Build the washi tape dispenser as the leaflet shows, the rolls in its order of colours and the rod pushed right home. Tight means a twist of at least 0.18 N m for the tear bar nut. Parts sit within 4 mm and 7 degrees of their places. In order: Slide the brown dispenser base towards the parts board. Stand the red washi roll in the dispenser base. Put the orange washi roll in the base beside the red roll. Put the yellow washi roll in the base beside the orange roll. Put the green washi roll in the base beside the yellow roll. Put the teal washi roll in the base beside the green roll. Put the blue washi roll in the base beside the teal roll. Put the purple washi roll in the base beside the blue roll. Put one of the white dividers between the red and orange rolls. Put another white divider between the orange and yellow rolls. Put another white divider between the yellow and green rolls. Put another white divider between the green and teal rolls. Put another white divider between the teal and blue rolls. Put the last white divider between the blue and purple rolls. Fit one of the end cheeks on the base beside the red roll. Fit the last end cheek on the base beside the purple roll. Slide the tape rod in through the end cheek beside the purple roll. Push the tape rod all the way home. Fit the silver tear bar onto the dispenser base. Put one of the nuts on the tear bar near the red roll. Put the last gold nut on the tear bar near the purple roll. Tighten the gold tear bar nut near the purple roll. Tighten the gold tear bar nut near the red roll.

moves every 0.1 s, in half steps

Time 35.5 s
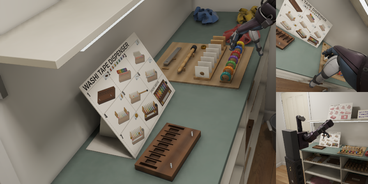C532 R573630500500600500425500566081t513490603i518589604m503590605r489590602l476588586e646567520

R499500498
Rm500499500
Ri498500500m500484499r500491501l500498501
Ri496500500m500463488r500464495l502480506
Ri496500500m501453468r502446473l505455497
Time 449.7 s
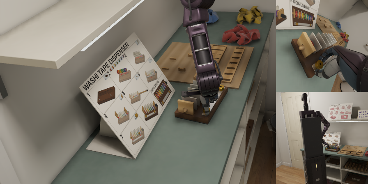C532 R539684499505600499511500599032t512517604i520561605m506562606r492533555l482533550e537582506

R502500500500504500500t500505500i500494500m500494500
R502500500500510500500
R500498500500512500500i499494499m500494499
R500498498500512500500t500504500i499495499m500495499
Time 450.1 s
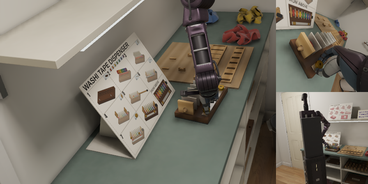C532 R539684499505600499516500599023t512521604i520556605m506556606r492533555l482533550e537582506

R500500498500522500500t501501500i499498500m500498500
R500500498500540500500t501507498i500496499m499496498r500501499l501500499
R502498499500572500500t502513496i499493498m499494497r500500497l501500498
R502498500502602500500t502514496i499492498m499493497
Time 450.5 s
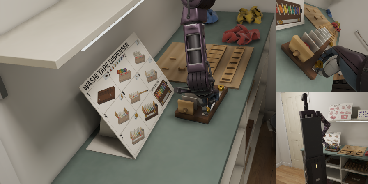C532 R539684499504600497547500588020t512523604i520555605m505555605r492534554l482533549e538582508

R502498500500616500500m500493498l500500498e511500521
R504498499500620502500i499492498r500500498l500500498
R504498499500620502500r500500498
R504498499500620500500m500494498r500500498l500500498
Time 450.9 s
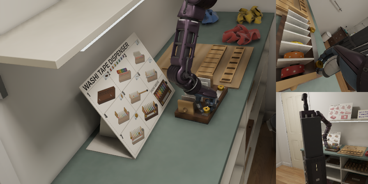C532 R539684499500600496598500519019t512523604i521554605m505554605r492533551l482533547e542582514

R504498499498618500500
R504498499498620500500t501514496r500500498l500501498
R502498499500618500500
R502498499500618502500
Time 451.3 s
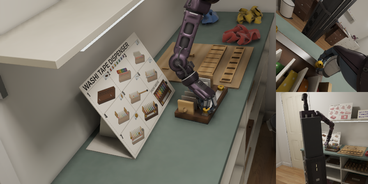C532 R539684499497600497576500435019t511523604i521554605m505554605r492533549l482534545e550582524

R502498499500614502500i498493498r500501499l500501498
R502498499498608501500
R502498499498600501500
R502498499500582500500t503514496r499501499
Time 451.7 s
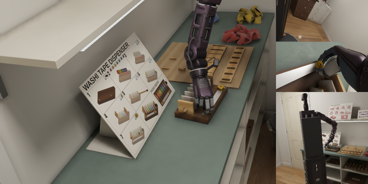C532 R539684499495600499506500400019t511523604i520554605m505554605r492534548l482535543e560579535

R502498499502550500500
hold
hold
hold
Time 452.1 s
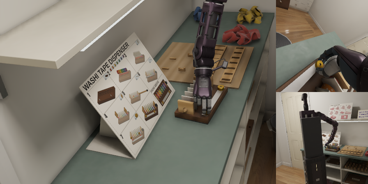C532 R539684499495600501483501401019t512524604i520555606m505555605r491535547l482535543e564579537

R503498497500494500500t501510497i499493498m500495498r500501500
R503498497500488500500t500503499i500498499m500498499
R503498497500480500500t500499500i500501500m500501500r500499500
R503498497500468500500t500497500i500503500m500503500r500499500
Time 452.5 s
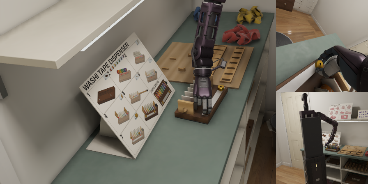C532 R539684499495600501490500400021t513523604i521556605m505555605r491535548l482535543e562579537

R503500497500442500500t500495500i500505500m500505500
R503500497500416500500t500494500i499506500m500506500r500500503l500499503
R503500497500400500500t500496500i499504500r500499503
R502500499500392498500i499501500m500502500r500501504l500498505
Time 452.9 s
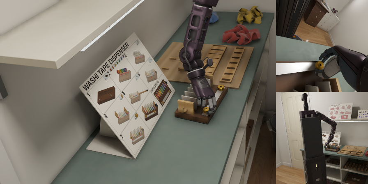C532 R539684499494600498536500407031t512518604i520561606m505561605r492534549l482534544e554580530

R500498498502386499500r500500504l500500503
R501498496502382499500
R501500496502380500500r500499503l501500501
R500500498500378500500r500500502l500500501
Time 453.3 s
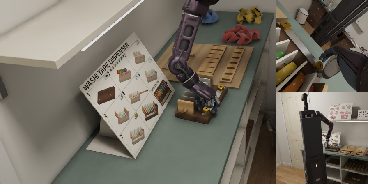C532 R540684499498600495597501476033t512516604i520562606m505562605r492534554l482534548e546582519

R499500498500378498500l500500501
R499500496502378499500r500500501l500500501e469498451
R501498496502380500500
R501498496500380500500
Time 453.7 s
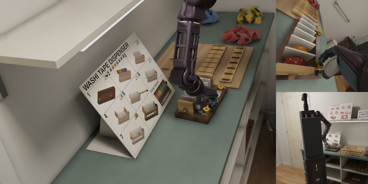C532 R539684499503600496579500561033t512516604i520562606m505562605r492534555l482534549e539582510

R503500497500378498500
R503500495500388500500
R503500495500432500500
R501500496500476500500
